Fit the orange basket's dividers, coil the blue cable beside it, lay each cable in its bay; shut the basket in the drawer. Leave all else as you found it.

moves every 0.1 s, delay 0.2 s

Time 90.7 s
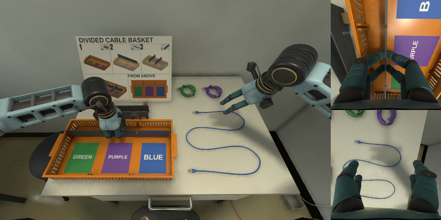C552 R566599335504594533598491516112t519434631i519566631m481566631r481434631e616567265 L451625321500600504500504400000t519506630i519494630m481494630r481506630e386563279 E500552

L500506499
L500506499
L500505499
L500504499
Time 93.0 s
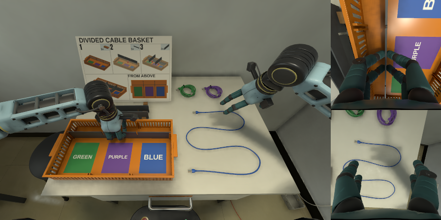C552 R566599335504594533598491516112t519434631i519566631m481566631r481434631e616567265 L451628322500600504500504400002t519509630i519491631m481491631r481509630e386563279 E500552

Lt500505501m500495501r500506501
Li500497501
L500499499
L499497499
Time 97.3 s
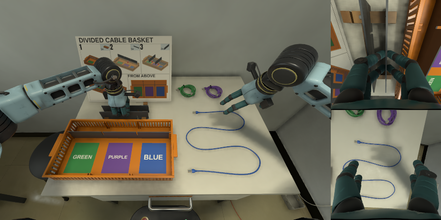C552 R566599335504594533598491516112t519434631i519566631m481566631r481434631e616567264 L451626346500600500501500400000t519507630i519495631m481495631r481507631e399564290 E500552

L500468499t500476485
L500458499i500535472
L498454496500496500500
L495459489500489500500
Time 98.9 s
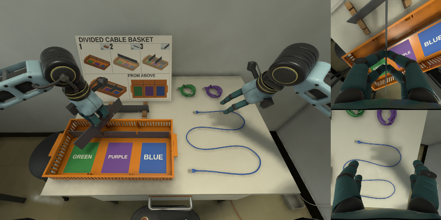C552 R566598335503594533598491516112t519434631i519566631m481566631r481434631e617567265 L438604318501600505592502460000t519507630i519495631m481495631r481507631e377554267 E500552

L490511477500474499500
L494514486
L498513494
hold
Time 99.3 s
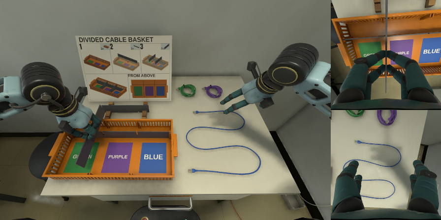C552 R566598335504594533598491516112t519434631i519566631m481566631r481434631e617567265 L434607309500600506600500498000t519507630i519495631m481495631r481507631e373554258 E500552

hold
hold
hold
L500501499
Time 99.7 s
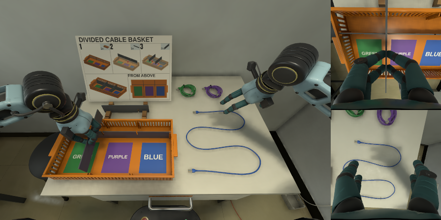C552 R566598335504594533598491516112t519434631i519566631m481566631r481434631e616567265 L433609308500600506600500500000t519507630i519495631m481495631r481507631e373555258 E500552

L500503499
L500505500499500501500
L500506500
L500507499499501501500
L500507499
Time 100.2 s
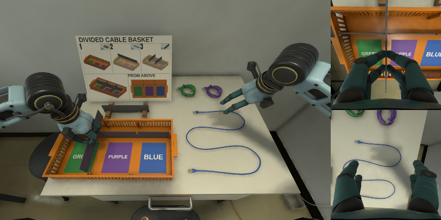C552 R566598335504594533598491516112t519434631i519566631m481566631r481434631e617567265 L433611308499600505600501500000t519507630i519495631m481495631r481507631e374555259 E500552

L501505498
L501503499500499501500
L502501499501499501500
L502501499501498500500
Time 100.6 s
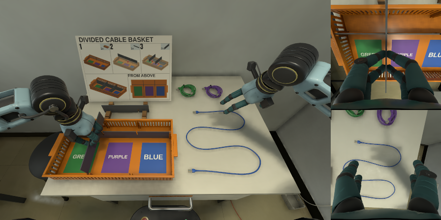C552 R566598335504594533598491516112t519434631i519566631m481566631r481434631e617567265 L434613308498600504600502499000t519507630i519495631m481495631r481507631e374556259 E500552

hold
L499500498501500500500
L498500498501501500500
L498501498502502500500
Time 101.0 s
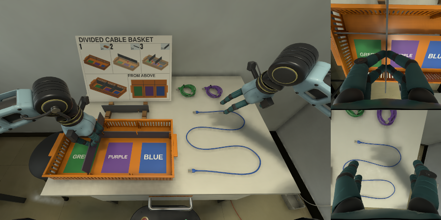C552 R566598335504594533598491516112t519434631i519566631m481566631r481434631e617567265 L434614308498600505600502500000t519507630i519495631m481494631r481507630e374556259 E500552

L499501498
L500501497501500500500
L501501496
L500502496500499500500
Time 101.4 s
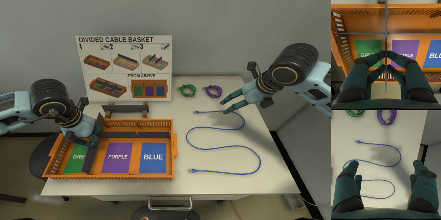C552 R566598335504594533598491516112t519434631i519566631m481566631r481434631e616567265 L433614308498600507600502499000t519507630i519494631m481495631r481507631e373556258 E500552

L500502497499499500500
L500502499497499500500
L500502500
L500502500497500500500
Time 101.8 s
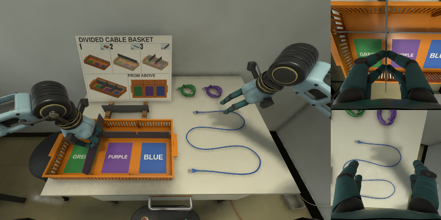C552 R566598335504594533598491516112t519434631i519566631m481566631r481434631e617567265 L434615307498600505600502500000t519507630i519495631m481495631r481507630e373556258 E500552

L501501500498501500500
L502501500499502500500
hold
L500500499499500500500
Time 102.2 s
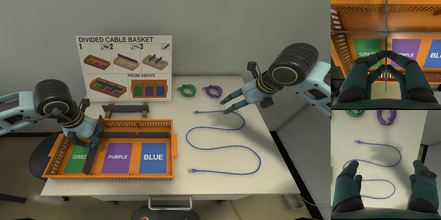C552 R566598335504594533598491516112t519434631i519566631m481566631r481434631e617567265 L434616307498600502600502499000t519507630i519494631m481495631r481507631e374557260 E500552

L499500499499499500500
L498500500499498500500
L499501500499499500500
L500502500499500500500
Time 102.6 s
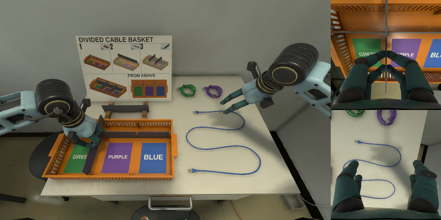C552 R566598335504594533598491516112t519434631i519566631m481566631r481434631e616567265 L434616307498600501600502500000t519507630i519495631m481495631r481507630e374557260 E500552

L500504500499501500500
L500505500
L500506500
L500506499
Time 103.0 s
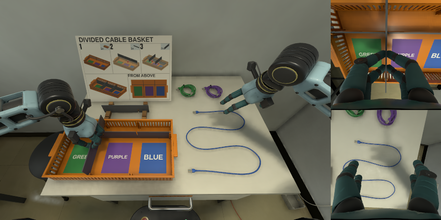C552 R566598335504594533598491516112t519434631i519566631m481566631r481434631e616567265 L434617308498600500600502500000t519507630i519494631m481495631r481507630e374557260 E500552

L500506499
L499506499
L497505500
L497505500
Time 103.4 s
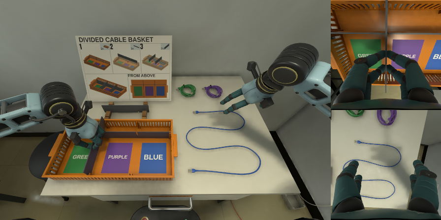C552 R566598335504594533598491516112t519434631i519566631m481566631r481434631e616567265 L434620308498600500600502499000t519507630i519494631m481495631r481507631e374558261 E500552

L498504499
L500503499t500477486r500465473
L502502499
L504502499
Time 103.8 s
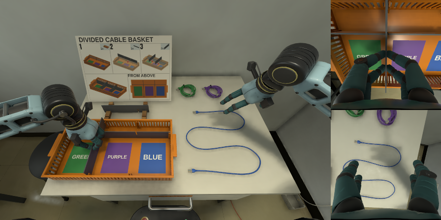C552 R566598335504594533598491516112t519434631i519566631m481566631r481434631e616567265 L433621308498600500600502500000t519507630i519495631m481495631r481507630e374558260 E500552

L505502499
L504501499
L502501499
L500502499
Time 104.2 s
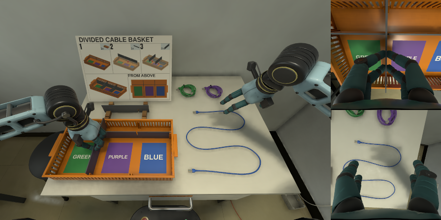C552 R566598335504594533598491516112t519434631i519566631m481566631r481434631e617567265 L434622308498600500600502500000t519507630i519494631m481495631r481507630e375559261 E500552

L499504499
L498505499
L498506499
L499506499
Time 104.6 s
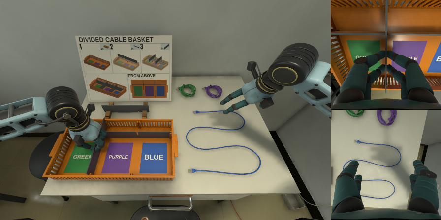C552 R566598335504594533598491516112t519434631i519566631m481566631r481434631e616567265 L434623308498600500600502499000t519507630i519495631m481495631r481507630e375559261 E500552

L499507499
L499507499e501498502
L499507500
L500506500500500500500
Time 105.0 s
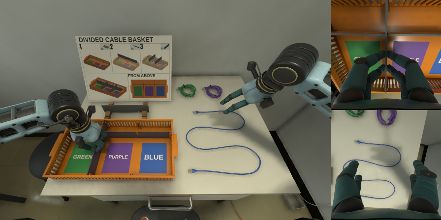C552 R566598335504594533598491516112t519434631i519566631m481566631r481434631e616568265 L434626308498600500600502500000t519507630i519495631m481495631r481507630e375560261 E500552

L500505499
L500504499
L500504499
hold
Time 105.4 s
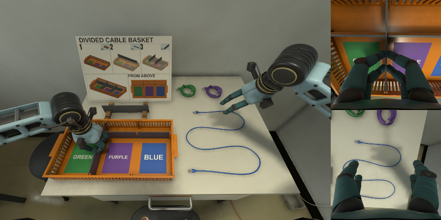C552 R566599335504594533598491516112t519434631i519566631m481566631r481434631e616567265 L434628308498600500600502500000t519507630i519495631m481495631r481507630e375560262 E500552

hold
L499500500
hold
hold
L500500499
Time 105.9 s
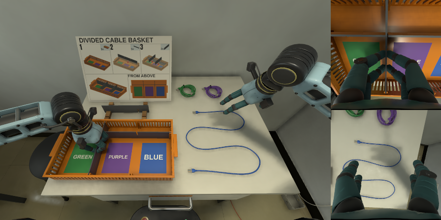C552 R566599335504594533598491516112t519434631i519566631m481566631r481434631e616568265 L434628308498600500600502500000t519507630i519495631m481495631r481507630e375560262 E500552

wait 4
Lm500535472
Lt500478486i500534472m500534472r500466473
Lm500535472
hold
L500499499m500534472
Lt500484491i500527481m500527481r500473482
Lt500495497i500509495m500509495r500491495
Lt500503500i500497500m500497500r500503500
Lt500505500i500495500m500495500r500505500
Lt500506500i500494500m500494500r500506500
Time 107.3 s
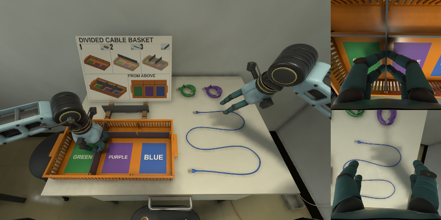C552 R566598335504594533598491516112t519434631i519566631m481566631r481434631e617567265 L434628308498600500600502500000t519508630i519493631m481493631r481508630e375560262 E500552

Lt500508500i500491500m500490500r500508500
L500500499t500505501i500493500m500493500r500506500
hold
Lr500501500
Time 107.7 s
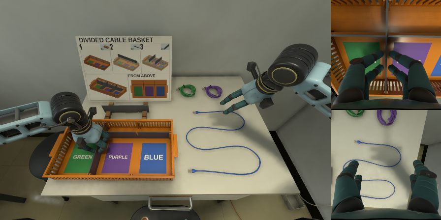C552 R566598335504594533598491516112t519434631i519566631m481566631r481434631e617567265 L434628308498600500600502500015t519516630i519485631m481485631r481516630e375560262 E500552

L500498499
L500495499t500499500i500501500m500501500
L500489499
L500483500
L502470504500504500500
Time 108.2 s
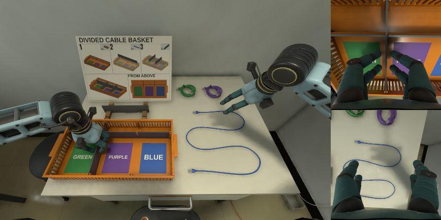C552 R566598335504594533598491516112t519434631i519566631m481566631r481434631e617567265 L434626308498600500600502500016t519516631i519484631m481484631r481517630e375559262 E500552

L504461511500511500500
L510467526500525500500
L515481540499538500500
L518492550499547499500
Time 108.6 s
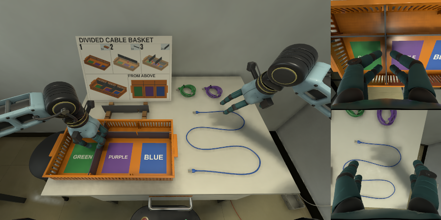C552 R566598335504594533598491516112t519434631i519566631m481566631r481434631e617567265 L435615312498600500599502486015t519516631i519484631m481484631r481517630e376557265 E500552

L519496553499550499500
L520496553500551499500e531500540
L520496553501552499500e533497538
L520496553501552499500
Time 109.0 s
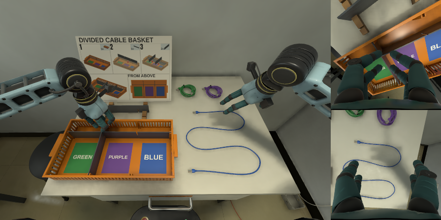C552 R566599335504594533598491516112t519434631i519566631m481566631r481434631e617567265 L442613330499600498574500433015t519516631i519484631m481484631r481517630e386558279 E500552

L519497552501550499500
L517502547501545499500
L514507539502538499500
L509514524502525500500
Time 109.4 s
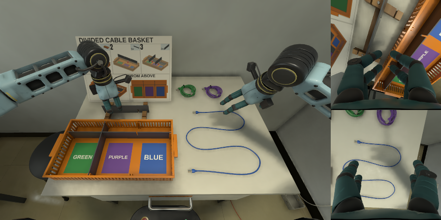C552 R566599335504594533598491516112t519434631i519566631m481566631r481434631e616567265 L448612347500600498529498404015t519516631i519484631m481484631r481517630e399557291 E500552

L504517511
L500514503
hold
hold
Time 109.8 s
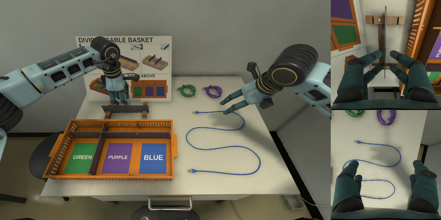C552 R566599335504594533598491516112t519434631i519566631m481566631r481434631e616567264 L451617355500600499501499400015t519516631i519484631m481484631r481517630e404559295 E500552

hold
L500500499
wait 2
L500506499
L499511499
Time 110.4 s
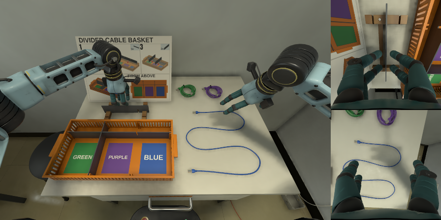C552 R566599335504594533598491516112t519434631i519566631m481566631r481434631e616567264 L451618355500600500501500400015t519516631i519484631m481484631r481517630e404559295 E500552

L499516499
L499517499500500499500
L500517499
L500516498
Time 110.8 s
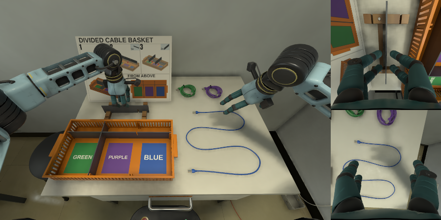C552 R566599335504594533598491516112t519434631i519566631m481566631r481434631e616567265 L451622355500600499501499400015t519516631i519484631m481484631r481517630e405561295 E500552

L499510498501500500500
L499504499
hold
L500500499
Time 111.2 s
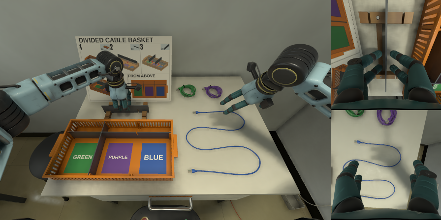C552 R566599335504594533598491516112t519434631i519566631m481566631r481434631e616567264 L451627355500600500501500400015t519516631i519484631m481484631r481517630e405563294 E500552

hold
Lt500496500i500504500m500504500r500497500
hold
Lt500496500i500504500m500504500r500497500
Lt500496500i500504500m500504500r500497500
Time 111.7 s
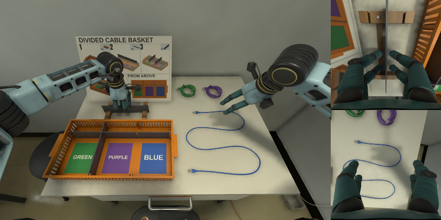C552 R566599335504594533598491516112t519434631i519566631m481566631r481434631e616567265 L451627355500600500501500400009t519513631i519487631m481487631r481515630e405563294 E500552

Lt500496500i500504500m500504500r500497500
Lt500496500i500504500m500504500r500497500
Lt500496500i500504500m500504500r500497500
Lt500499500i500504500m500504500r500497500
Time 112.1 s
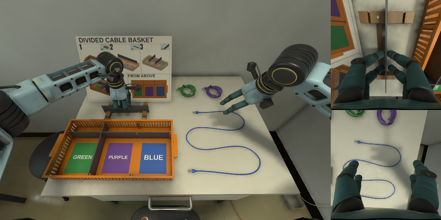C552 R566599335504594533598491516112t519434631i519566631m481566631r481434631e616567265 L451627355500600500501500400001t519509631i519491631m481491631r481512630e405563294 E500552

Lt500501500i500499500m500499500r500497501
Lt500495498i500507497m500506497r500495498
Lt500484492i500521488m500521488r500481490
Lt500476486i500533477m500533477r500469479
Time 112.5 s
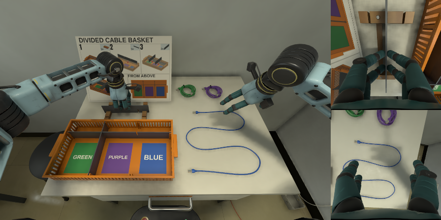C552 R566599335504594533598491516112t519434631i519566631m481566631r481434631e616567265 L451627355500600500501500400000t519508631i519492631m481493631r481509630e405563294 E500552

Lt500474484i500535474m500535474r500467476
Lt500475484
L499498499
L500493499
L500486499i500534474
L500479499
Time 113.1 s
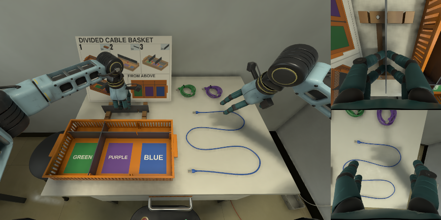C552 R566599335504594533598491516112t519434631i519566631m481566631r481434631e616567264 L451627355500600500500500400000t519506630i519494630m481494630r481507630e404563294 E500552

L499472499
L499463499
L500455498500498500500
L503456491500492500500
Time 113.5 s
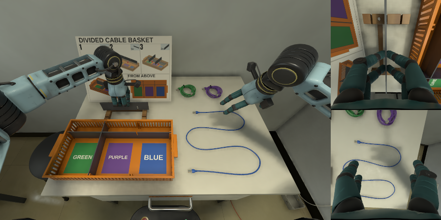C552 R566599335504594533598491516112t519434631i519566631m481566631r481434631e616567264 L451619355500600500501500400000t519506630i519494630m481495630r481507630e403559294 E500552

L506464482500485499500
L510478471500475499500
L512491463500467499500
L514498458500461499500
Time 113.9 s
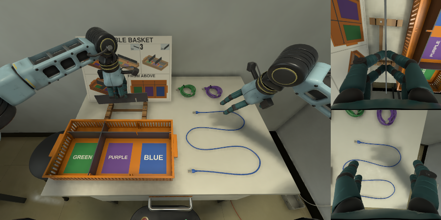C552 R566599335503594533598491516112t519434631i519566631m481566631r481434631e616567264 L452605352501600501513501401000t519506630i519494630m481495630r481507630e400555293 E500552

L515501456501460498500
L515502455501459498500
L515502455500459498500
L515502455500459498500
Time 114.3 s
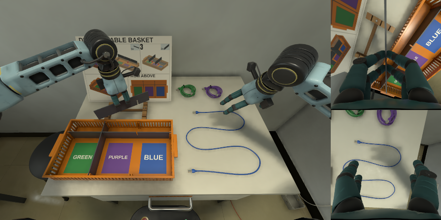C552 R566599335503594533598491516112t519434631i519566631m481566631r481434631e616567265 L457604337501600503556502417000t519506630i519494630m481495630r481507630e395556289 E500552

L516502455500459499500
L516502455500459499500e499500499
L516503456500460498500
L514506460500464498500
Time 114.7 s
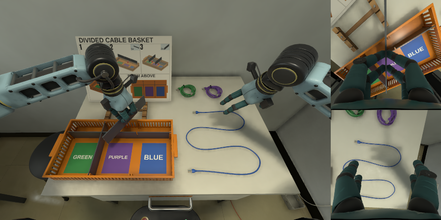C552 R566599335504594533598491516112t519434631i519566631m481566631r481434631e616567265 L463604322501600506589502454000t519506630i519494630m481495630r481507630e393557287 E500552

L512510466500469498500
L508513478499480499500
L504514488
L501510496
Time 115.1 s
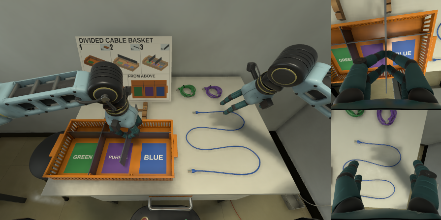C552 R566599335504594533598491516112t519434631i519566631m481566631r481434631e616567265 L468608308500600507600500498000t519506630i519494630m481495630r481507630e394558288 E500552

hold
L499501499
hold
hold
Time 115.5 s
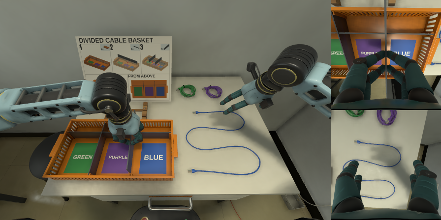C552 R566599335504594533598491516112t519434631i519566631m481566631r481434631e616567265 L468610307500600506600500500000t519506630i519494630m481495630r481507630e394560287 E500552

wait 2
L499502499
L499504499500501501500
L499506499
L499506500500502501500
L499506500
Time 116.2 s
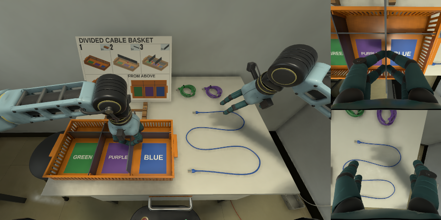C552 R566599335504594533598491516112t519434631i519566631m481566631r481434631e616567265 L468612307499600505600501499000t519506630i519494630m481495630r481507630e394560288 E500552

L499506499500501501500
L500505499
L501503499
L501502499501499500500
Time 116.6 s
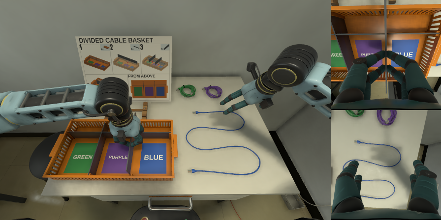C552 R566599335504594533598491516112t519434631i519566631m481566631r481434631e616567265 L468614308498600505600502498000t519506630i519494630m481495630r481507630e394561288 E500552

L501501498
hold
L499500498501500500500
L498500499501501500500t500476485i500535473m500533475r500468476
